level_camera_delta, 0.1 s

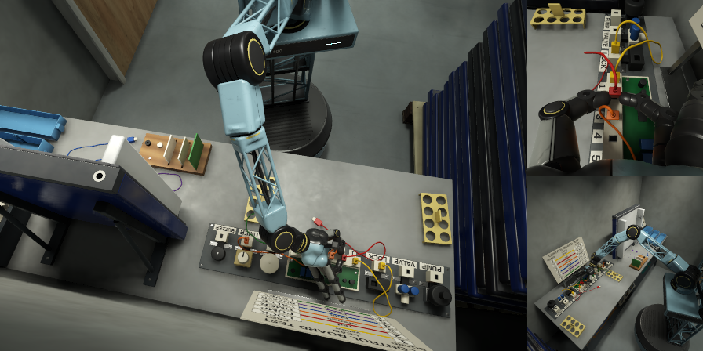R 223 1061 128, 76 63 -15, -20 0 -98, 12, tips 0 -19 158, 30 125 157, 0 16 162, -30 125 157. Base. Camera 1140, -3 93 37, 100 3 0

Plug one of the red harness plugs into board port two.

R499504500500500500488t500517488i500501500m500469478r500502499
